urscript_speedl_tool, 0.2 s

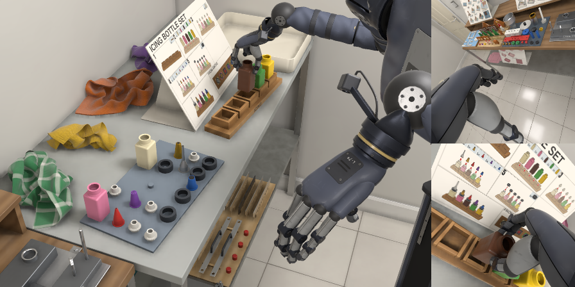R 96 855 1482, 0 100 1, -88 0 48, 38, tips 15 18 124, 23 72 125, 6 71 125, -10 43 56, -22 42 51. L 144 561 523, 0 100 0, 90 0 44, 96, tips 15 12 123, 21 -106 124, 4 -106 125, -13 -107 122, -28 -104 102. Camera 997, 0 62 79, 100 0 0

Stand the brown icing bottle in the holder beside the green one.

speedl(in_tool([0.000, 0.000, 0.000, 0.00, 0.00, 0.00]), a=5) # right
rq_move(193) # right
set_thumb([0.000, 0.000, 0.000]) # right
set_index([0.000, 0.000, 0.000]) # right
set_middle([0.000, 0.000, 0.000]) # right
set_ring([0.000, 0.000, 0.000]) # right
set_little([0.000, 0.000, 0.000]) # right
speedl(in_tool([0.000, 0.000, 0.000, 0.00, 0.00, 0.00]), a=5) # left
rq_move(0) # left
set_thumb([0.000, 0.000, 0.000]) # left
set_index([0.000, 0.000, 0.000]) # left
set_middle([0.000, 0.000, 0.000]) # left
set_ring([0.000, 0.000, 0.000]) # left
set_little([0.000, 0.000, 0.000]) # left
